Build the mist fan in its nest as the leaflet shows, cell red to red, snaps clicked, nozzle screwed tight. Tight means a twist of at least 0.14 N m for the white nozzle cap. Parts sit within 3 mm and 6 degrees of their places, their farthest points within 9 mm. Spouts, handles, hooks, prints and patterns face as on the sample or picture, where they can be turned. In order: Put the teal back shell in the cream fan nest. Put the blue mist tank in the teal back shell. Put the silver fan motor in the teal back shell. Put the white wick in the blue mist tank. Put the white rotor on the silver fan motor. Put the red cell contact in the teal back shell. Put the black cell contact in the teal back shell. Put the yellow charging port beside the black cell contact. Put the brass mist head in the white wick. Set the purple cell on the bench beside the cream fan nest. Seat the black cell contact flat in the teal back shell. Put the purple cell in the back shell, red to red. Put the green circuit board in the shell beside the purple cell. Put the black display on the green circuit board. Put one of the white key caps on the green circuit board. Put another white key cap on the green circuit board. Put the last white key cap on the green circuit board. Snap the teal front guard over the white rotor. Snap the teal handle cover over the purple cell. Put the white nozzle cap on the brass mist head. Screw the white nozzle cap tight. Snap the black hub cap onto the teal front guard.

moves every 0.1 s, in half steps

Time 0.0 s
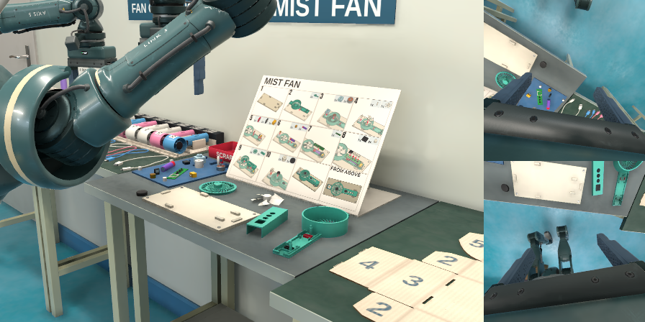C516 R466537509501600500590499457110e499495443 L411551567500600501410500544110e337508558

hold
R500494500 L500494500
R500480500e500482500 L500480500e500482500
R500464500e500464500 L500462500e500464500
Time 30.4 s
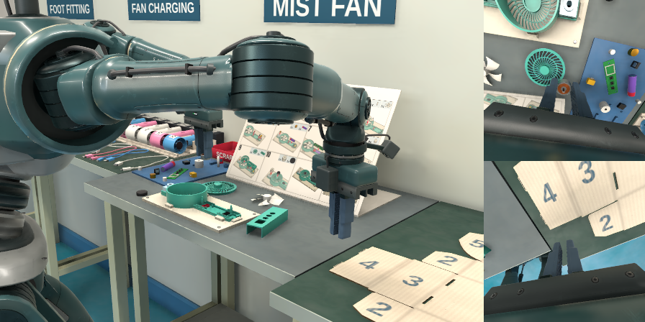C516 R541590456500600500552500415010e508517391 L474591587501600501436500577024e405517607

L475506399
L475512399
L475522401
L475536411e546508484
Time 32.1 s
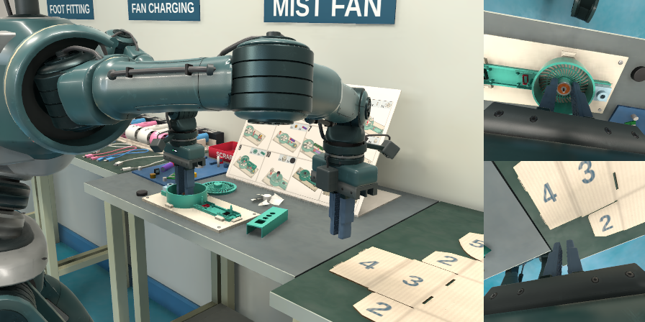C516 R541590456500600500552500415010e508517391 L465607552500600500436500577024e418523603

L498512500
L496516500
L494524502
L492530502
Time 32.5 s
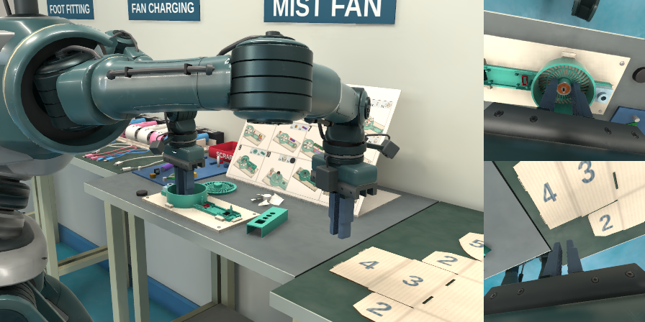C516 R541590456500600500552500415010e508517391 L465607552501600501436500577024e418523603

L492530502
L492530502
hold
hold
L496516502
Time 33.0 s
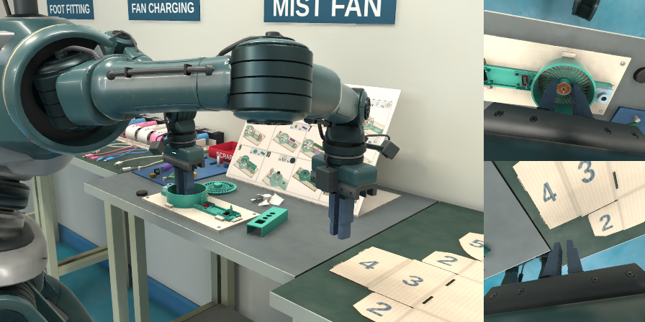C516 R541590456500600500552500415010e508517391 L465607552502600501436501577024e418523603

L498504500498500504510
L498500500498500504509
hold
L500498500500500500500
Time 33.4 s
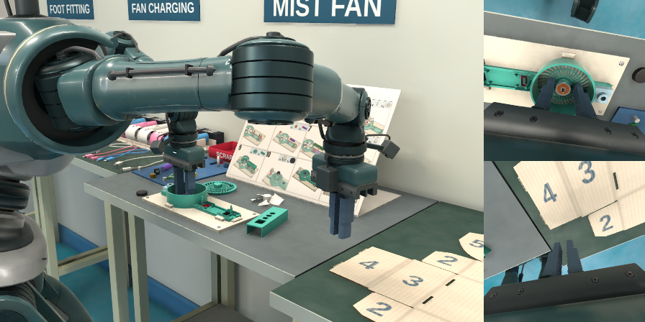C516 R541590456500600500552500415010e508517391 L465607552500600500436500577033e418523603

hold
L500498500
L500496500
L500482500
L502468502
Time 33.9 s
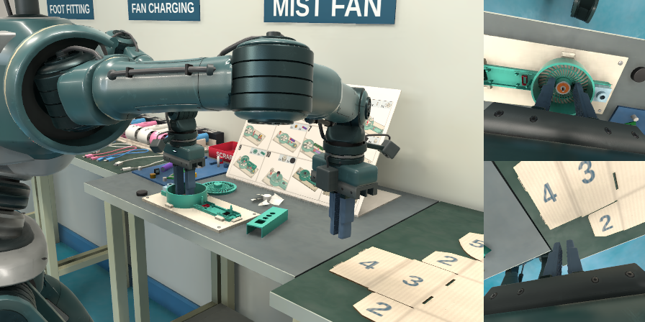C516 R541590456500600500552500415010e508517391 L465606552500600500436500577033e418523603

L504460514500492500500
L507460532500484500485
L512468560500474500500
L517480579500468500500e458484513
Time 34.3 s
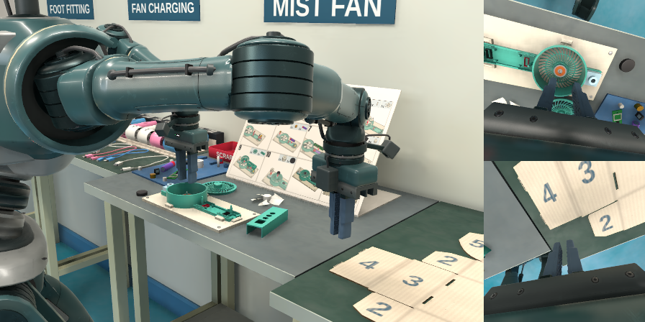C516 R541590456500600500552500415010e508517391 L467598559500600500428500569025e412519605

L521488589500464500500
L521492591500464500500
L519496591500466500500
L519498591500466500500
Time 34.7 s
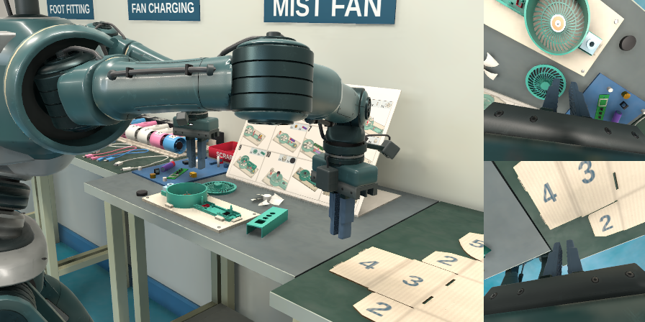C516 R541590456500600500552500415010e508517391 L471595578501600500412501548018e405518607

L521500591502464500500
L521500593502464500500
L521502591500466500500
L521502591500464500500
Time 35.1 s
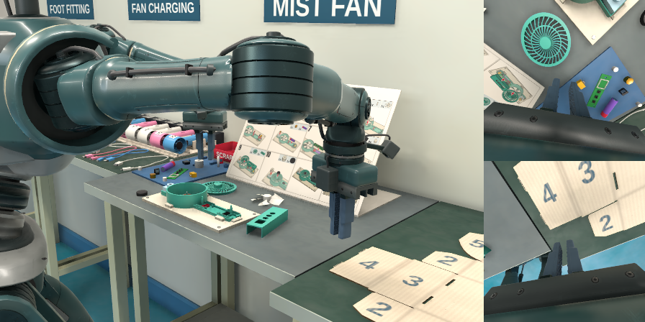C516 R541590456500600500552500415010e508517391 L475595598500600500403500523018e404520608

L521504591502464500500
L521504591502466500500
L519508587500466500500
L517512581500468500500e532510491
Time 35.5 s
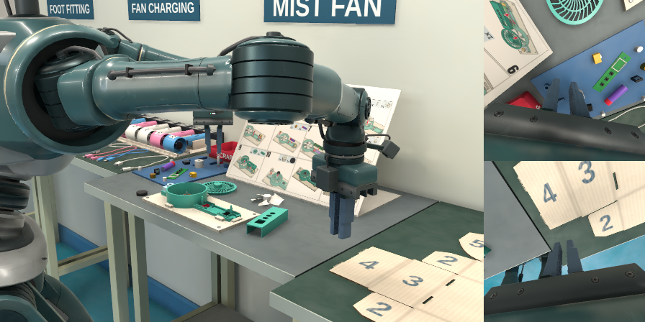C516 R541590456500600500552500415010e508517391 L480596618500600499400500496018e408522607

L512516562502476500500
L509514536502484498500
L505510516
hold
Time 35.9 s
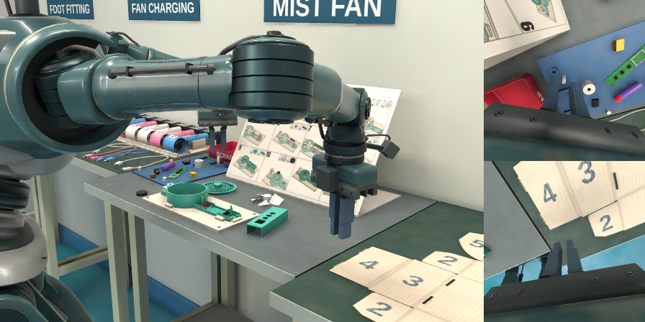C516 R541590456500600500552500415010e508517391 L482599627501600500401501483018e412524605

hold
hold
L500510500
L500522500
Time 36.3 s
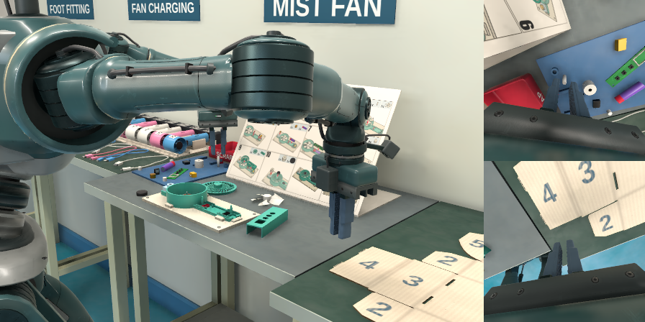C516 R541590456500600500552500415010e508517391 L482601627501600500401501483018e412525605

L500524500
L500518500
L500508500
hold
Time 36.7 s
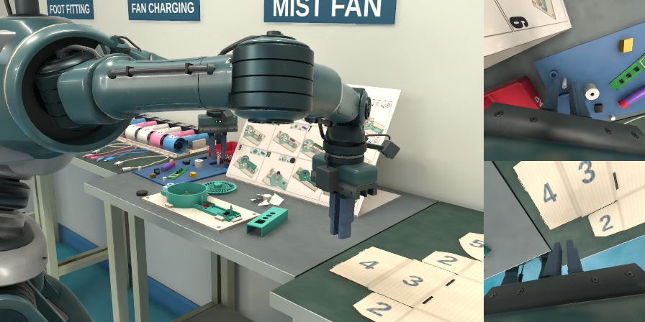C516 R541590456500600500552500415010e508517391 L482604627501600500401501483018e413526605

L500500500500500502489
hold
L500500500500500500500
hold
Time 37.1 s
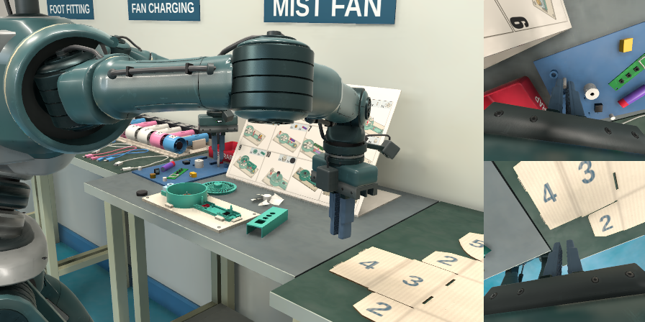C516 R541590456500600500552500415010e508517391 L482604627500600500401500483007e414526605

hold
L500500500500500500497
hold
hold
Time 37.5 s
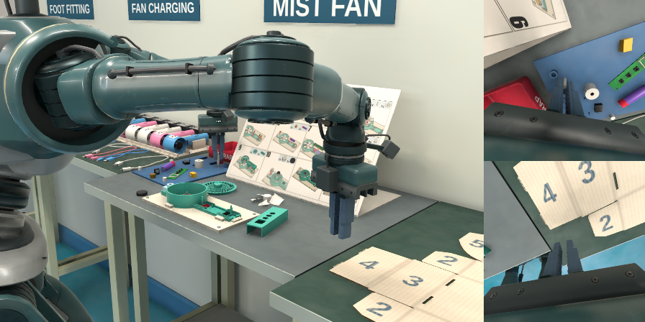C516 R541590456500600500552500415010e508517391 L482604627500600500401500483007e413526605

L500486498500496500500
L496470490500494500500
L485458464500488500500
L474458439500480500500
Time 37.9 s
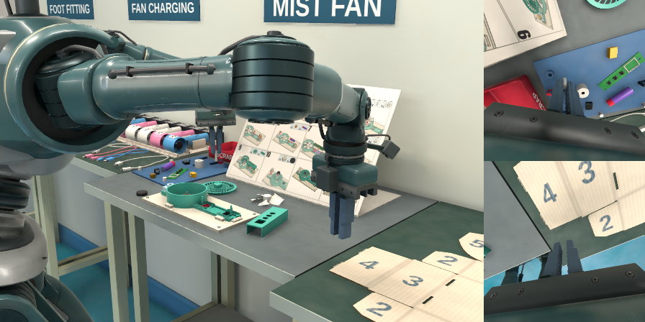C516 R541590456500600500552500415010e508517391 L480597622501600500403501476007e410523606

L465468419500476500500
L459480409500476500500
L459490405500476500500e462478505
L459494405498474500500e472482503
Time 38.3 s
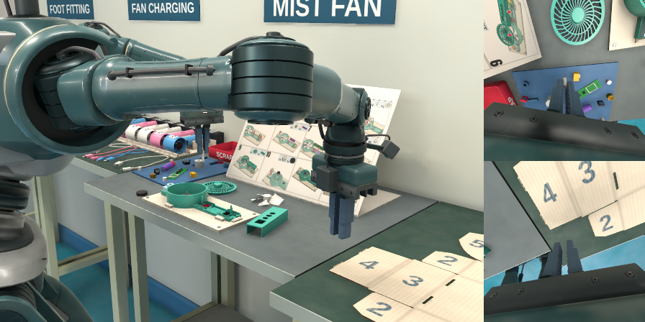C516 R541590456500600499552500415010e508517391 L471593602501600501409501459007e400518608

L459498403498474502500
L459500403498474502500
L459502405498474500500
L459502405500476500500
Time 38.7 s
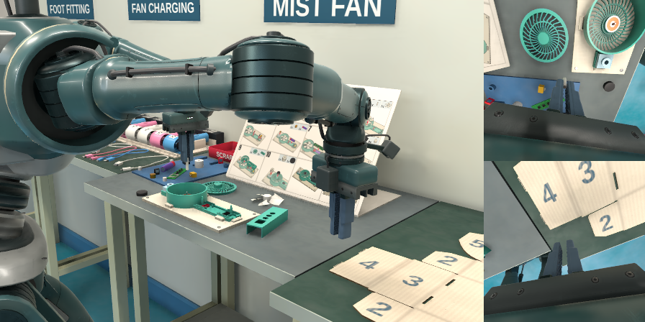C516 R541590456500600500552500415010e508517391 L462593582501600501418501442007e395517609

L461502407500476500500
L463504415498478500500
L472506437498482500500
L483508459498488500500
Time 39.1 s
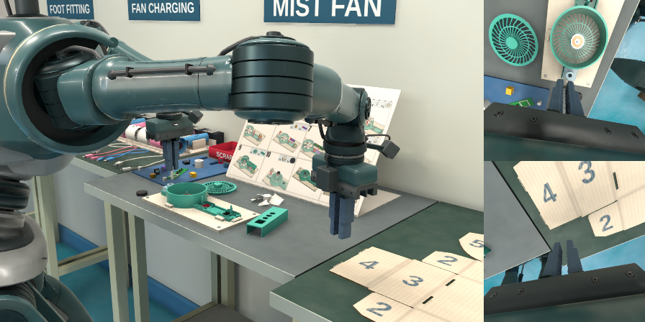C516 R541590456500600500552500415010e508517391 L456594567501600501427501432007e397517609

L491506478
L498502494500498502500
hold
L500500502500500500500
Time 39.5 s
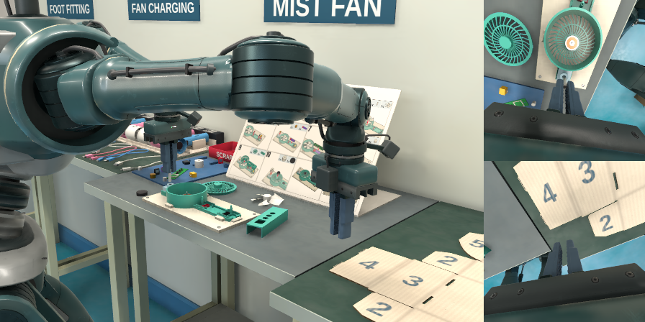C516 R541590456500600500552500415010e508517391 L455595564500600500429501430007e398517608

hold
hold
L502502500
L502504500e506494498
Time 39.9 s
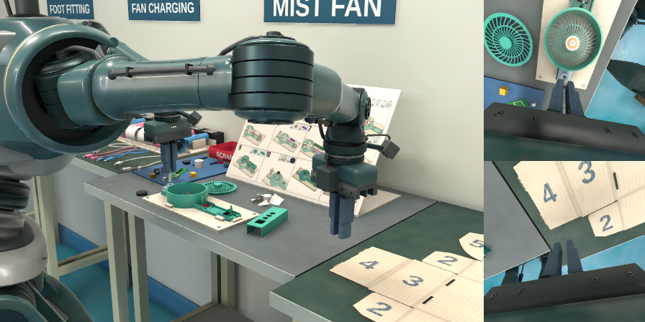C516 R541590456500600500552500415010e508517391 L455595564501600500429501430007e398517609

L500508500
L500510500
L500510500
L500510500
